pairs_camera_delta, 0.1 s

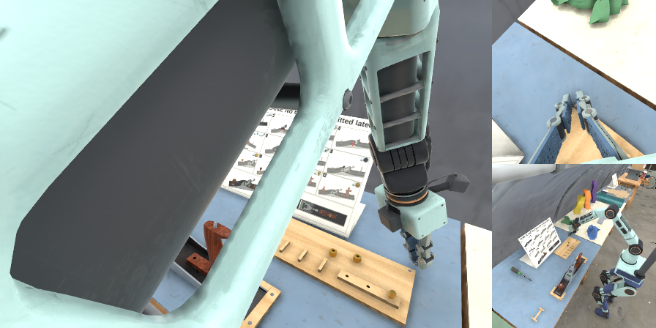R 355 188 540, 44 76 48, 25 41 -88, 11. Base. Camera 423, 4 -91 -41

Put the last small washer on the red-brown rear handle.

position x=-6 y=-4 z=+1 rotation rx=+0.7 ry=+2.2 rz=+2.5 grip=-2 | base forward=+0 left=+0 turn_left=+0.0
